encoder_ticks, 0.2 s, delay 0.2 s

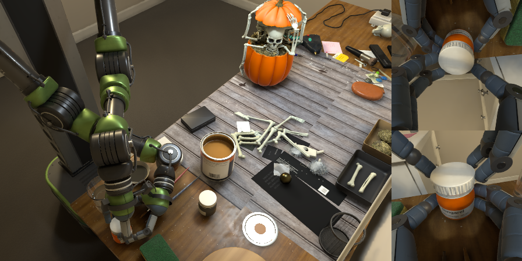R joints -25 28 49 -82 -79 -159, 607 -216 23, -11 -96 -24, -99 12 0, 46, tips 0 -33 145, 12 30 146, -12 31 146. L joints -38 40 63 -2 -64 -152, 607 -229 70, -13 -24 -96, 96 -28 -6, 41, tips 0 29 144, 12 -33 147, -12 -24 146. Torso joints 519. Camera 979 -337 801, -45 50 -75, 75 66 0
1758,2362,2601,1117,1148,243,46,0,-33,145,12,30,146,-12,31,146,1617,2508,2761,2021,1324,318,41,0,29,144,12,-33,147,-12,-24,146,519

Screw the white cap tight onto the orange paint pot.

1754,2359,2609,1118,1149,239,62,0,-43,144,12,40,146,-12,40,146,1618,2514,2796,2024,1281,312,59,0,38,145,12,-37,147,-12,-38,147,519
